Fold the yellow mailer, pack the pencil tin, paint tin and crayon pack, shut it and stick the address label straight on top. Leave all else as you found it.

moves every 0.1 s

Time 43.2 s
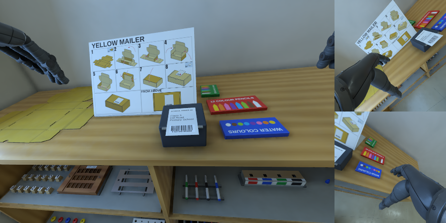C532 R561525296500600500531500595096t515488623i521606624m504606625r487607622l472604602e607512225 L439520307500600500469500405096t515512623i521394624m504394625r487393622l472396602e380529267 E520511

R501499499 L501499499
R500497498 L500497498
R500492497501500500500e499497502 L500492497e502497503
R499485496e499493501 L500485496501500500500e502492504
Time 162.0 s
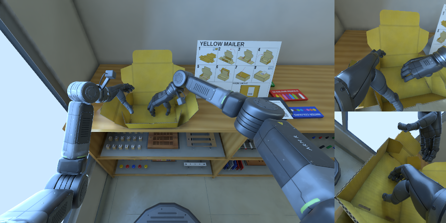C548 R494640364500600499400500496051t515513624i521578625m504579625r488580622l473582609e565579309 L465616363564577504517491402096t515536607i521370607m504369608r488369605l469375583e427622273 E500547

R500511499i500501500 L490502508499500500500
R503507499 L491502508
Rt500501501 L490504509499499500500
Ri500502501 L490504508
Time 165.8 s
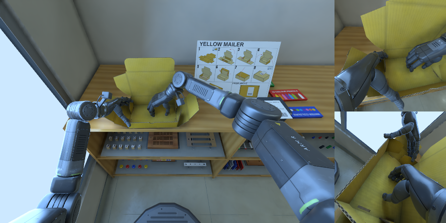C548 R493641366500600500400500497051t515514625i521580625m504579625r488580622l473582609e563580310 L459630358564577505513496401096t517532612i523381616m502374614r488381614l472385594e424627262 E500547

Ri500499500 L501502503t498502497i498506503m502510505r500505503l500504503
Rm501501500 L501503502m503510505
L501502503499500499500t498496502m503506502r500505503l500504503
Ri500498499 L501501503i497502501
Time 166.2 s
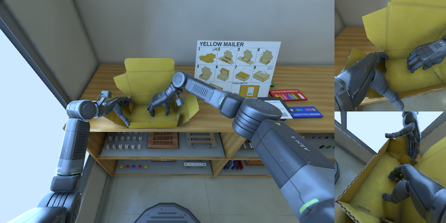C548 R493641365500600500400500497051t515514625i521580625m504580625r488580622l473582609e563580310 L458630359564577506514496401096t517534609i524385618m501378617r488385617l472388597e424627262 E500547

L501501503
Ri500498500 L501500503t498495503m503504501r500501501
Rt498503500i500501501m500500501 L500500504t498495503i497502501m503505502r500501501l500501501
L500500505499500500500t498496502i497503501m503506502r500503502l500502502
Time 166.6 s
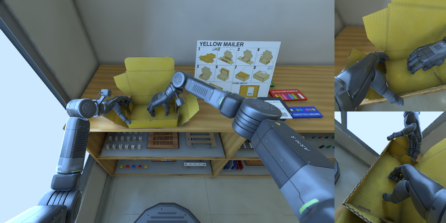C548 R493641365500600500400500497050t515514625i521578625m504580625r488580622l473582609e563580310 L458629360564577505514495401096t517526615i524388620m501381617r488387618l472390598e424626264 E500547

Rt498503499 Lt498497502i497503502m503506503l500503502
Ri500502500m499499501 L500501502
L500501501499501500500t498496502i497502501m503505503r500502501l500502502
Lt499494502i497504501m503506503r500503502l500502502
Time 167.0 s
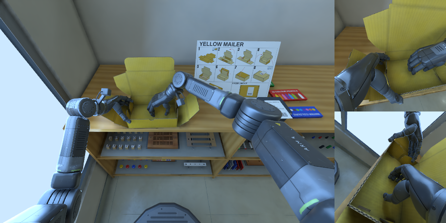C548 R493641365499600500400499496049t513515624i521578625m504580625r488580622l473582609e563580310 L458629361564577505514495401096t517523617i524391622m501383619r488391620l472393600e424626264 E500547

Rt500502500i500502500 L501502501t498493503i497505502m503507503r500503502l500503502
Rt500502500i500502500 Lt499493503i497504502m503507503r500503501
Lt499493503i497505502m503508503l500501501
Rt501502500 Lt499492502i497506502m503509503r500503500l500501501
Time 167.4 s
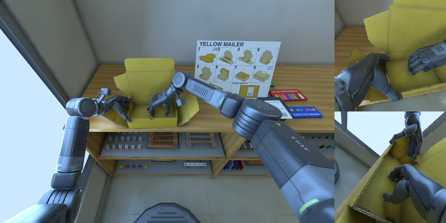C548 R493641365499600500400499496050t514515624i521580625m504579625r488580622l473582609e563580310 L458629361564577506514495401096t517517620i523394623m501384621r488394621l472396602e424626264 E500547

Rt501502501 Lt499493502i497506502m503509503l500502501
hold
L502502502t499498501i498498500m503505502r500496498l500496498
Rt502501500i500499500 Lt501504498i498490495m503500499r500490495l500491494
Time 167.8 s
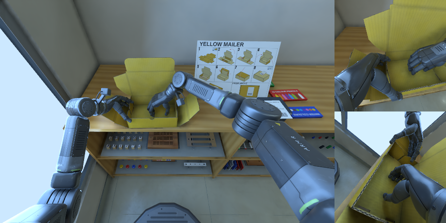C548 R493641365500600500400500496050t514515624i521580625m504579625r488580622l473582609e563580310 L458629361564577505514495401096t517517620i523395624m501385621r488394620l472395602e424626265 E500547

Rt502501500 Lt501507497i498488493m503498498r500488494l501491494
L502502503t500506497i497488493m503498498r500491496l500492494
Rt502501500m500501500 Lt498504498i497489494m503500499
Rt503501500 L502502502t496502498i496492495m504502500
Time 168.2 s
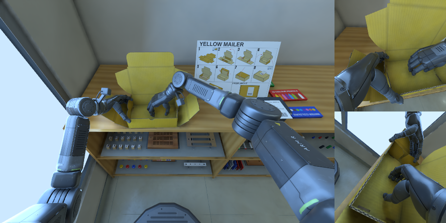C548 R493641365500600500400500496050t514515624i521580625m504579625r488580622l473582609e563580310 L458629362564577506514496401096t517525616i524384618m501378617r488383616l472386595e424626265 E500547

Li495494496m504504501
Lm504504501
Rt503501501 Lt499493503i496501501m503505502r500503502l500503503
Lt500484506i497507503m503508502
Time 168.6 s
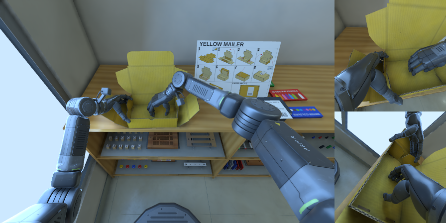C548 R493641365500600500400500496050t514515624i521580625m504579625r488580622l473582609e563580310 L458629362564577506514495401096t515525615i524382616m501377616r488383616l472386595e424626265 E500547

Lt501473508i497513505m503511503
Lt501474507i497512504
Rt504500500i500499500 Lt500479506
Rm500500501 L502501502500500500500i497503501
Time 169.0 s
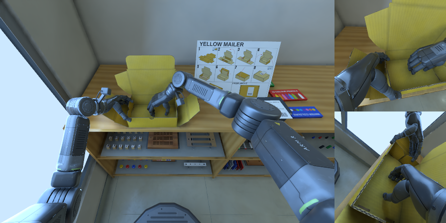C548 R493641366501600500400501496049t514515625i521580625m504579625r488580622l473582609e563580310 L458629361564577505514495401096t515514620i523393621m502382617r488386617l472389597e424626265 E500547

Lt500486504i498501500m502505502r500501500
R503499498t504500500i500499501 Lt500491503i498498500m502503502l500501501
R503479498 Lt500495501i498496498m502502501
R503458499500501500500t501500500e516478505 Lt500499500i498494498m502501501
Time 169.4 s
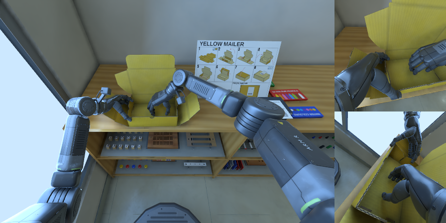C548 R493636365500600500400500496050t518515625i521579626m504580626r488580622l473582609e564579309 L458629361564577505514495401096t516513621i524391620m502381617r488387617l472389598e424626264 E500547

R503444500t498500500e516470506 Li497497500m502504503r500502502l500503502
R509447498500501501500t497500500i500500499m500500499e518474504 L501501499t500502500i497497500m502504503
R522457498499501503500e526482499 Lt500503499i497498499m502504502r500502502
R536466498499501504500 Li497499499m502505502r500502501l500501501
